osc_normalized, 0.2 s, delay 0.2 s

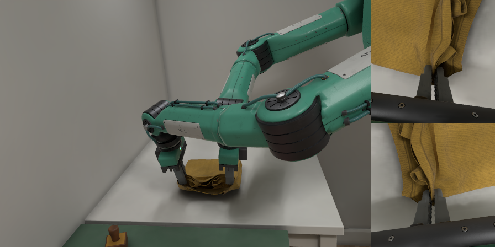R 555 93 828, 8 -25 -96, -7 -97 25, 6. L 688 83 827, -12 -25 -96, 7 96 -26, 6. Base. Camera 507 901 1259, 18 -94 -31, -98 -14 -12

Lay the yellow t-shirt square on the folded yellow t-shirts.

[0.004, 0.001, 0.025, -0.014, 0.003, 0.001, 0.87, -0.002, -0.004, 0.027, 0.000, 0.000, 0.000, 0.87, 0.000, 0.000, 0.000]
